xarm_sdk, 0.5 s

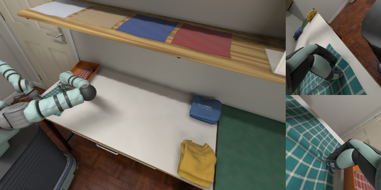R 486 -125 813, 1 1 -100, 29 96 1, 0, tips 12 32 105, 18 41 105, 4 40 105. L 302 -106 812, 0 1 -100, 10 99 1, 31, tips 12 -17 104, 17 -61 105, 3 -60 105. Base. Camera -149 -835 1641, 67 11 -74, 21 -98 5
right.set_servo_cartesian([486.4, -125.5, 812.7, 179.2, 0.6, 162.9])
right.set_gripper_position(0)
right.move_thumb(11.8, 32.2, 104.9)
right.move_index(18.3, 41.2, 105.2)
right.move_middle(3.7, 40.0, 105.4)
left.set_servo_cartesian([302.3, -106.2, 812.4, 179.6, 0.0, 174.2])
left.set_gripper_position(327)
left.move_thumb(12.3, -17.0, 104.4)
left.move_index(17.5, -60.9, 105.1)
left.move_middle(3.3, -60.2, 105.0)
base.move(0.0, 0.0, 0.0)

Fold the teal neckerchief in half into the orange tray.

right.set_servo_cartesian([486.5, -125.7, 810.7, 179.2, 0.6, 163.0])
right.set_gripper_position(3)
right.move_thumb(18.9, 73.0, 78.6)
right.move_index(13.8, 13.8, 88.4)
right.move_middle(4.5, 25.5, 96.1)
left.set_servo_cartesian([302.6, -105.9, 811.0, 179.5, 0.0, 174.2])
left.set_gripper_position(167)
left.move_thumb(12.3, -24.5, 104.5)
left.move_index(17.4, -53.3, 105.0)
left.move_middle(3.3, -50.8, 105.0)
base.move(0.1, 0.1, 0.0)
